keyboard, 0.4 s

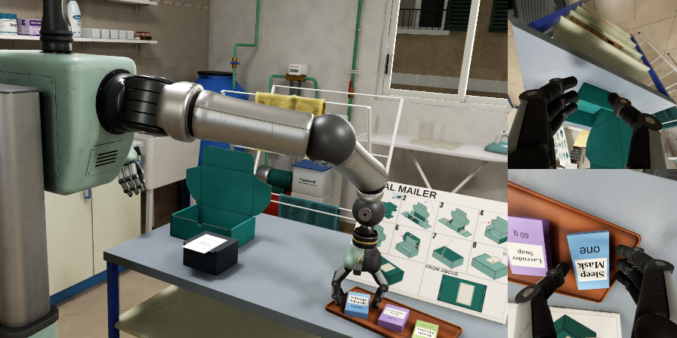R 291 610 1139, -1 100 1, -96 -1 28, 70, tips 0 -44 145, 23 43 147, 0 43 147, -23 43 146. L -356 493 1608, 38 92 -11, 14 7 99, 45, tips 0 32 145, 23 -31 146, 0 -30 146, -23 -30 147. Base. Camera 639, 1 25 97, 100 -5 0

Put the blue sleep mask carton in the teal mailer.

R> r3 s1 x14 thumb 0 6 0 index 0 -6 0 middle 0 -6 0 ring 0 -5 0
